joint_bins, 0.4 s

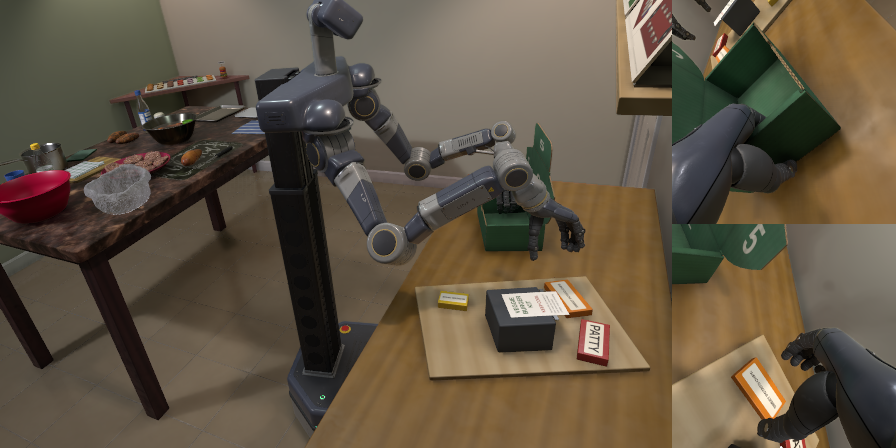R joints 43 60 -43 77 50 -86 -32, 601 -314 136, 7 -20 -98, 81 58 -6, 77, tips 15 1 124, 21 92 125, 4 92 125, -12 93 121, -27 92 108. L joints 17 39 -23 72 54 -97 -74, 523 113 17, 5 -3 -100, -3 100 -4, 6, tips 16 -41 124, 21 -62 125, 4 -62 125, -13 -62 121, -28 -63 109. Torso joints 600. Base. Camera 417 -1291 752, -27 83 -48, 96 24 -11

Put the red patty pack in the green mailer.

125 134 128 108 90 145 165 203 128 128 128 128 128 128 128 128 128 128 128 128 128 128 128 128 128 128 128 128 128 128 0 128 128 128 128 128 128 128 128 128 128 128 128 128 128 128 128 128 128 128
